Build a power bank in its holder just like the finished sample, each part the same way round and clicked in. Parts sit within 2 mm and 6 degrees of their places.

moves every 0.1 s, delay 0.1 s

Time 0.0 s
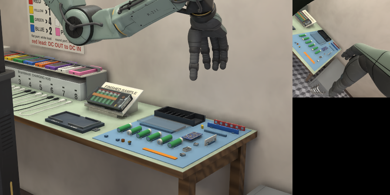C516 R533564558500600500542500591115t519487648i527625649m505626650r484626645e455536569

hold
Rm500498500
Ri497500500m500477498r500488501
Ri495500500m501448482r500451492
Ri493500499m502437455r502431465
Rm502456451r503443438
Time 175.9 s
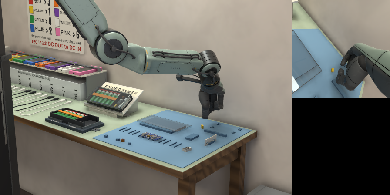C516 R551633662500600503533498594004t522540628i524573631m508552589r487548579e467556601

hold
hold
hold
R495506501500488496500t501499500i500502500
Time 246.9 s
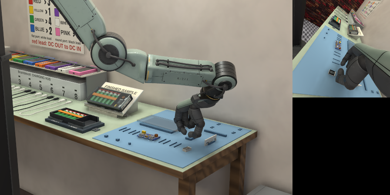C516 R530632613498600503442496582003t523540629i524572630m508552590r486549580e469557584

R502505498
R501501500
hold
hold
R495509497t500498500i500502500
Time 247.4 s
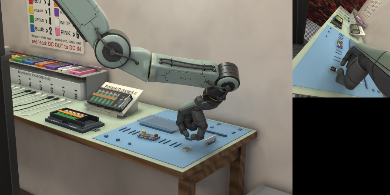C516 R531634612498600502441498581003t523540629i524572630m508552590r486549580e472555584

R491516493t500497500i500503500
R492517494
R496514497
R498511498
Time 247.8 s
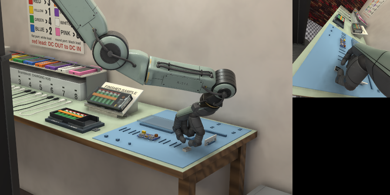C516 R529639610498600502441498581006t522538629i524575630m508552590r486549580e471556584

R500507499
R501503500
hold
hold
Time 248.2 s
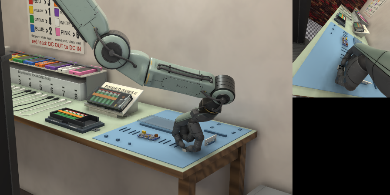C516 R529643609498600502441498581007t522538629i524575630m508552590r486549580e472555584

Rt500505500i500497500
Rt500506500i500495500
Ri500495500
Rt500503500i501495500
Rt500504497i501495497m500500498r500500499
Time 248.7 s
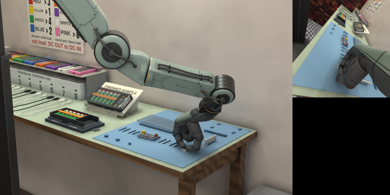C516 R529642609498600502441498581001t522542629i524572631m508552590r486549580e472555584

Rt501510494i502490494m500499496r500500496
Rt502515491i503485491
Rm500500496r500500496
R500496500t502516492i503484491m500500496r500500497
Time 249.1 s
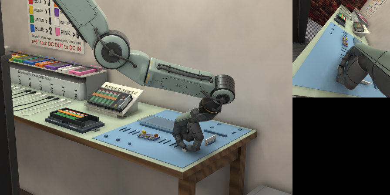C516 R528643609498600502441498581001t523542629i525572631m508552586r486549577e472555584

R500489500m500500496r500500497
R497484503500504500500m500500496r500501497
R492482509500512500500
R487483513500518500500m500500496r500501497
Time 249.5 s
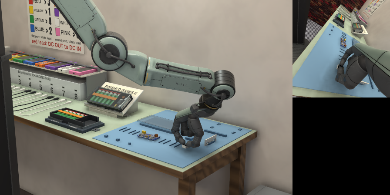C516 R528638610499600502443498582000t524542629i527571631m508552581r486549573e468557583

R483487517501523500500
R480494522501528500500m500501497r500501497
R478497524501531500500
R476499525501533500500
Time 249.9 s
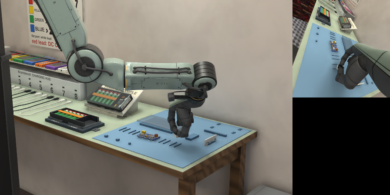C516 R522633617499600502474498597000t524542629i527571631m508552577r486550569e450566583

R475500526501535500500
R476500526501534500500
R479500523500530500500
R481501521500527499500
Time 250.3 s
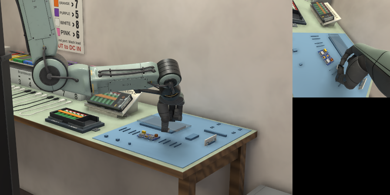C516 R511632628500600502524498597001t524542629i527571631m508553576r486551568e424572583

R483502520501526499500
R484502518501524499500
R485502516501521499500
R487503514501518499500
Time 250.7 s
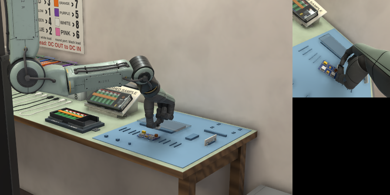C516 R504633636501600501560499580001t524542629i527571631m508553576r486551568e409572579

R491506509501512499500
R496509505501506499500
R498507502
hold
